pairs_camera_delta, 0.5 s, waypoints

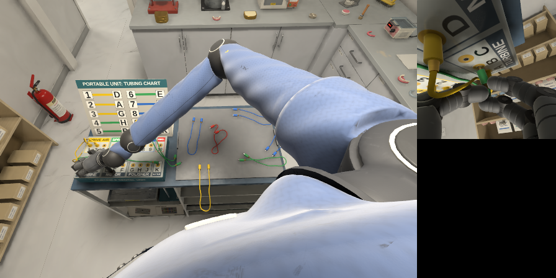R -550 103 877, -79 14 60, -42 59 -69, 0, tips 0 -9 158, 15 10 162, -15 0 157. Base. Head -25 58. Camera 900, 0 -52 -85

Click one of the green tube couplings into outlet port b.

position x=+7 y=+1 z=+3 rotation rx=+0.1 ry=+0.3 rz=-0.1 thumb thumb_x=+0 thumb_y=+11 thumb_z=-8 index index_x=+0 index_y=-15 index_z=-9 middle middle_x=+0 middle_y=-5 middle_z=-3 | base forward=+0 left=+0 turn_left=+0.0 | head pan=+0.1 tilt=+0.0
